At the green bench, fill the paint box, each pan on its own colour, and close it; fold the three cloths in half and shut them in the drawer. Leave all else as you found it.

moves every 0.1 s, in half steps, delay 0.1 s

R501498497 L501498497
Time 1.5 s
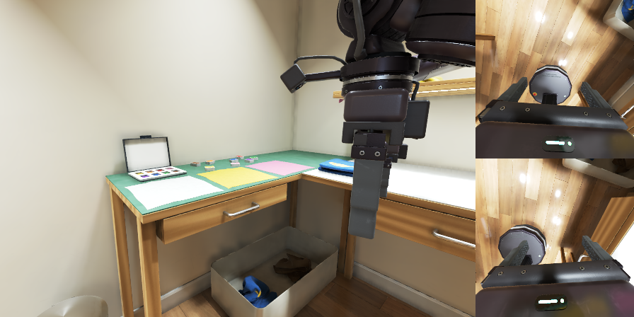C510 R592545390500600500550500587110e660451378 L534526310500600500550500587110e573497233

E490502
E465506
E433512
E404518
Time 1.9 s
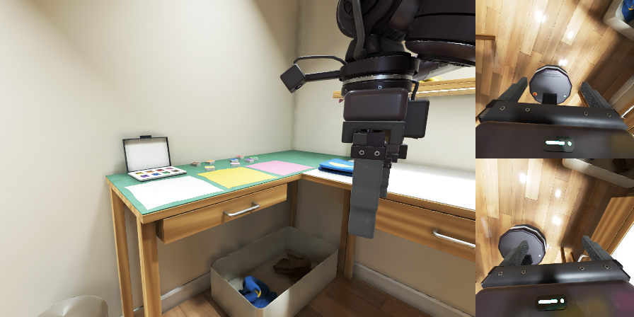C510 R592545389500600500550500587110e660451378 L534526310500600500550500587110e573497233

E388521
E391520
E412516
E445510
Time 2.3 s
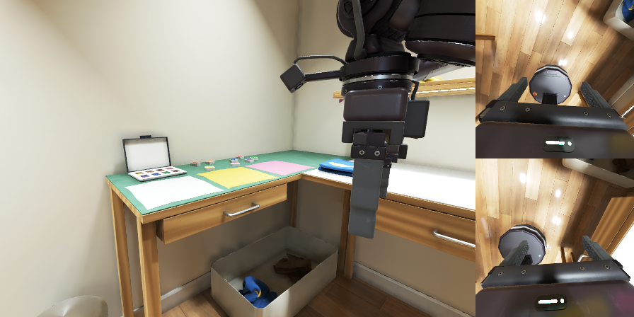C510 R592545390500600500550500587110e660451378 L534526310500600500550500587110e573497233

hold
hold
hold
hold
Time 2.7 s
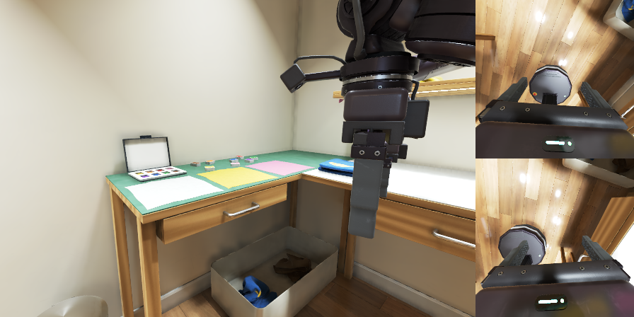C510 R592545389500600500550500587110e660451378 L534526310500600500550500587110e573497233

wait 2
R504486501502504501500
R505472504503506503500
R508460507504510506500
R511448510506514506500
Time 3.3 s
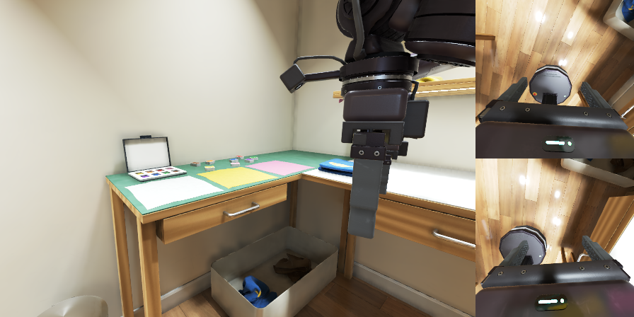C510 R592542390499600501552500586110e662449378 L534526311500600500550500587110e573497233

R512434515508518509500
R513422519510520509500
R517416520510522509500
R517414520509524511500
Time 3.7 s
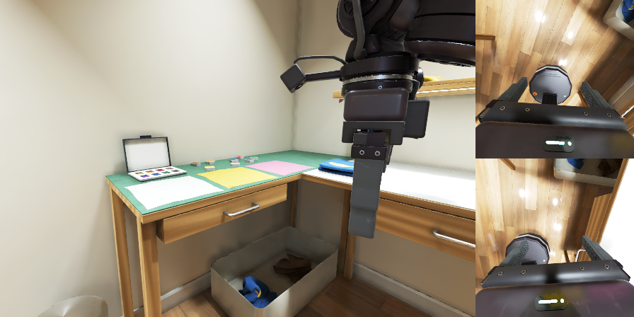C510 R595528394494600507563498578110e669438379 L534526310500600500550500587110e573497233

R515416520509522511500
R515418520508522509500
R513428517508520509500
R510442514506514508500
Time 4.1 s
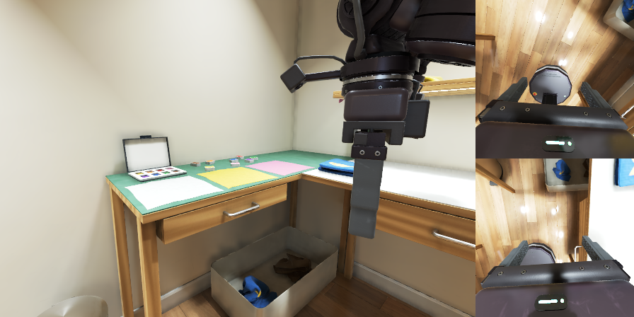C510 R598510399488598516576499565110e676422376 L534526310500600500550500587110e573497233

R508456509504510506500
R507470504503508503500
R505484504
R503494499
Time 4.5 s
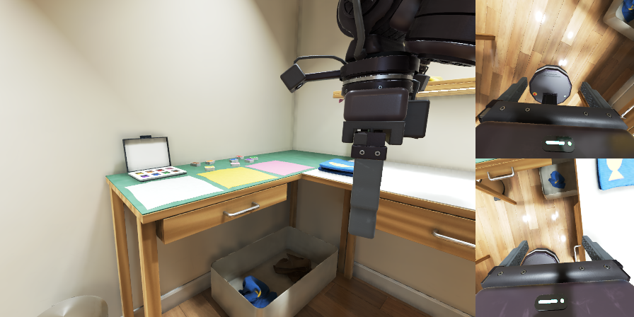C510 R600500402485597521581500558110e680413373 L534526310500600500550500587110e573497233

hold
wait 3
R501498496
R502496494
hold
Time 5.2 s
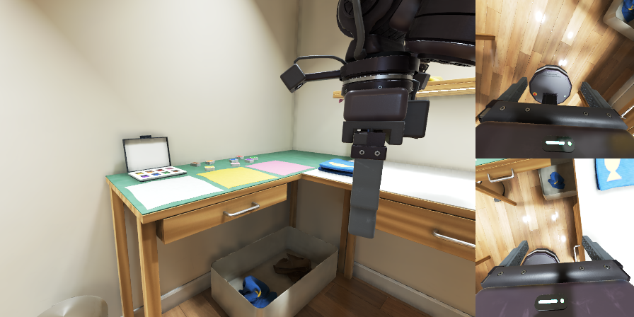C510 R600499402485597521581500558110e680413373 L534526310500600500550500587110e573497233

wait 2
L499498497
L490496499503500505500
L474494502504500514500
L456488506507500523500
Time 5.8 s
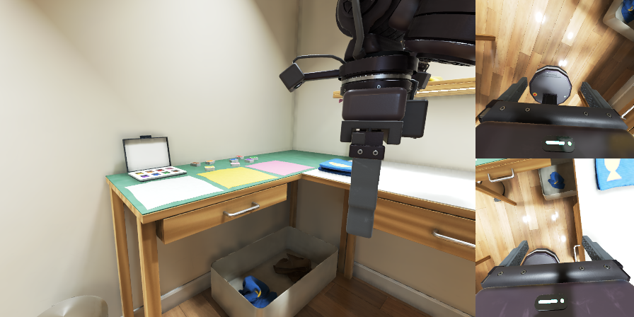C510 R600499402485597521581500558110e680413373 L533526311499600500550500587110e573497233

L440480510511500531500e459496482
L429472512513502538500e452492478
L423464517515504543500e440486472
L422456521521508545500e430480464
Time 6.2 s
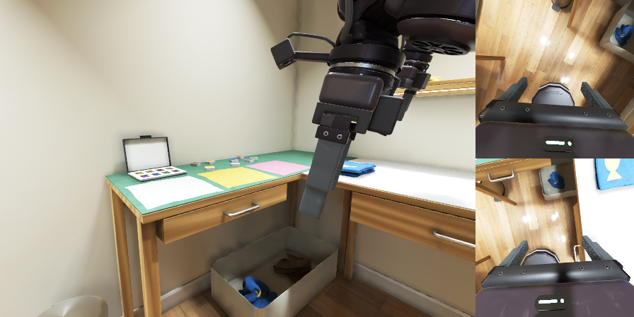C510 R600499402485597521581500558110e680413373 L520522313476597507549506587110e564496228

L425452522524512542500e425476459
L432450520525516538500e421466453
L444454515525522533500e419456446
L459466503521526526500e421448440
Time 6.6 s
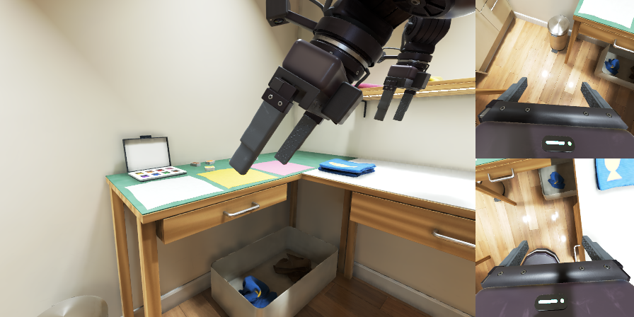C510 R600499402485597521581500558110e680413373 L504512319448581526554508584110e548490219

L472478489516526516500e426442438
L483494469509524505500e435436436
L488510446502522494500e442428433
L492522422494516485500e451424431
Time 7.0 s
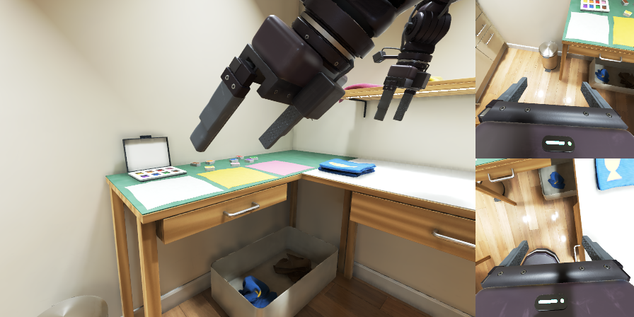C510 R600499402485597521581500558110e680412373 L497507317444570545568507573110e531477204

L494530397489508477500e463424433
L496532377484500472500e474424432
L498530365478492470500e483428437
L501526357476486469500e493432445
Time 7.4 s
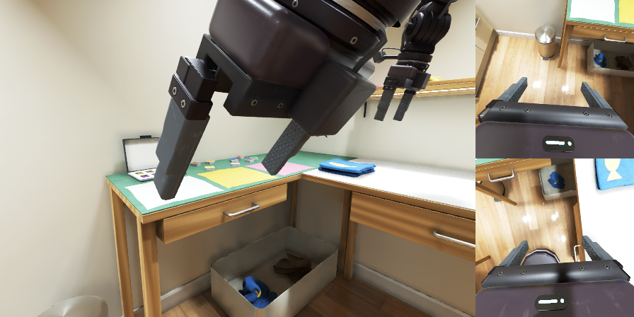C510 R600499401485597521581500558110e680413372 L495513295459580543574501568110e523460188

L506518359476480469500e500440449
L510510367476476471500e504452455
L513504378479476474500e509462465
L515500397482478479500e508466469
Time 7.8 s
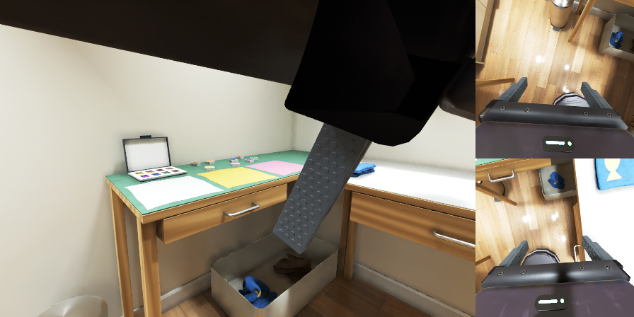C510 R600499401485597521581500558110e680412372 L496518265474594523563498578110e523447175

L516498421486482485500e507474479
L512496445489486488500e504486489
L506498468494492494500e501494496
hold
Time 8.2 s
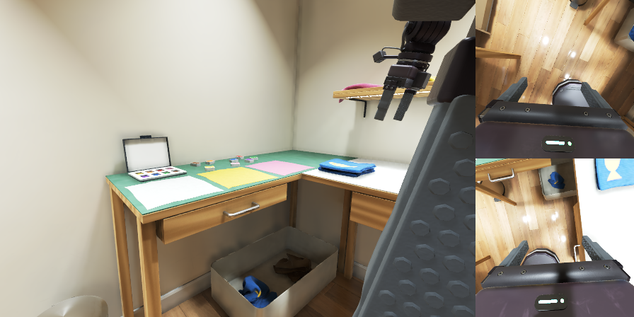C510 R600499401485597521581500558110e680413373 L499517247484598510551499586110e525441169

hold
hold
L503498499
hold
